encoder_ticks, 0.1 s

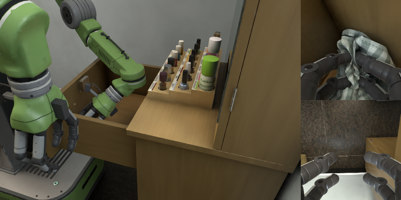R joints 24 -13 62 65 117 152 3, 452 -363 211, 0 0 -100, 0 100 0, 37, tips 19 -27 147, 18 27 147, -18 26 147, -18 -27 146. L joints -24 11 22 33 86 -112 -15, 323 -119 31, -57 -57 -59, -52 81 -28, 0, tips 19 11 146, 18 -6 144, -18 -5 139, -18 10 145. Torso joints 617. Base. Camera 725 -612 564, -25 78 -57, 95 31 1
2318,1904,2750,2788,3377,3773,2082,37,19,-27,147,18,27,147,-18,26,147,-18,-27,146,1774,2177,2302,2424,3022,773,1881,0,19,11,146,18,-6,144,-18,-5,139,-18,10,145,617,0,0,2048

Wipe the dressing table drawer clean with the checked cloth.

2320,1908,2750,2783,3377,3774,2081,37,19,-27,147,18,27,147,-18,26,146,-18,-27,146,1736,2239,2235,2383,3020,846,1835,0,19,-22,126,18,32,115,-18,27,121,-18,-29,116,616,0,0,2049
